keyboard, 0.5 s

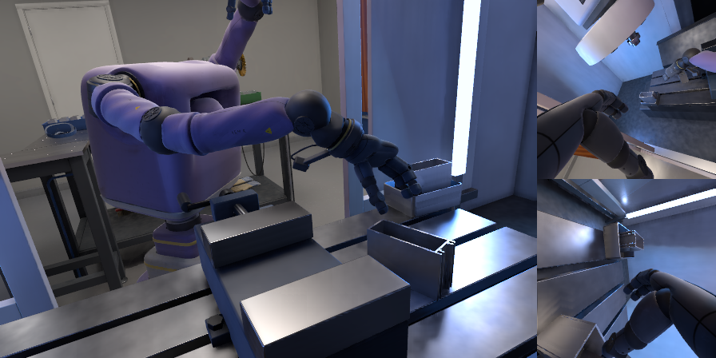R 187 230 508, 39 79 -47, 76 1 65, 74, tips 17 -5 105, 26 85 107, 7 85 107. L -37 -124 910, 0 100 0, -93 0 38, 83, tips 17 11 104, 26 -92 107, 7 -92 107. Camera 336, -4 33 94, 99 11 0

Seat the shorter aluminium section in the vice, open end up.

R> a15 r3 s57 k10 e8 j3
